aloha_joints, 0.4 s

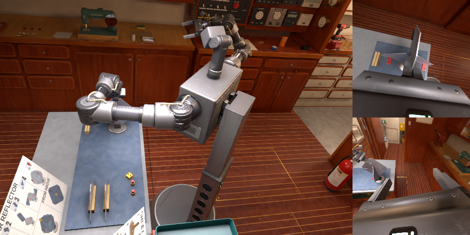R joints -3 83 54 121 -67 16 -98, 462 -451 1417, 81 48 -35, 58 -74 34, 110. L joints 85 34 -87 108 -54 -19 -73, 587 84 1108, 41 -48 -78, -76 -65 -1, 2. Torso joints 871. Base. Camera -257 989 2018, 32 -69 -64, -85 -51 13
[1.486, 0.589, -1.525, 1.891, -0.948, -0.326, -1.269, 0.02, -0.047, 1.451, 0.944, 2.110, -1.163, 0.284, -1.718, 1.00, 0.871, 0.000, 0.000, 0.000]

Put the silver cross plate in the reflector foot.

[1.375, 0.587, -1.552, 1.846, -0.847, -0.387, -1.384, 0.00, -0.047, 1.450, 0.944, 2.108, -1.164, 0.284, -1.720, 1.00, 0.871, 0.000, 0.000, -0.001]
